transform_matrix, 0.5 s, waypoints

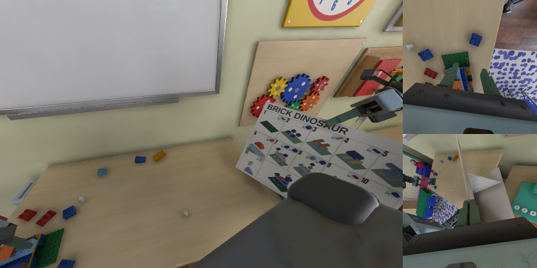R 288 -553 320, 43 59 -68, 32 -81 -50, 3. L 436 342 114, 0 0 -100, -91 42 0, 51. Base. Camera 178 -40 564, 67 -36 -65, -47 -88 0
right matrix: 0.844 0.322 0.429 0.288 0.008 -0.807 0.591 -0.553 0.537 -0.495 -0.683 0.320; gripper: 0.003
left matrix: -0.416 -0.910 -0.004 0.436 -0.910 0.416 -0.001 0.342 0.003 0.003 -1.000 0.114; gripper: 0.051
base: 0.000 0.000 0.000

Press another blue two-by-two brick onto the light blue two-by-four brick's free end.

right matrix: 0.845 0.322 0.428 0.288 0.005 -0.804 0.594 -0.553 0.536 -0.499 -0.681 0.320; gripper: 0.000
left matrix: -0.538 -0.843 -0.009 0.413 -0.843 0.538 -0.004 0.293 0.008 0.006 -1.000 0.055
